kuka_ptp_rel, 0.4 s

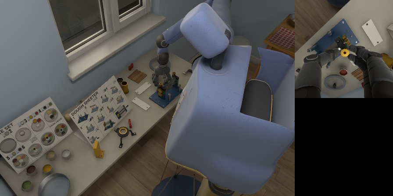R joints 73 86 -111 124 -57 -22 94, 402 -543 161, 1 0 -100, 89 46 1, 25, tips 0 -25 176, 15 23 178, -15 23 178. Torso joints 912. Base. Camera 46 692 1523, 23 -60 -77, -94 -35 0

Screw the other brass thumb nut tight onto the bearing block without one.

PTP_REL {A1 3.01, A2 0.06, A3 -2.86, A4 -0.01, A5 0.03, A6 0.26, A7 -40.46}
GRIP(26.5)
SET_torso({t1 -1.8})
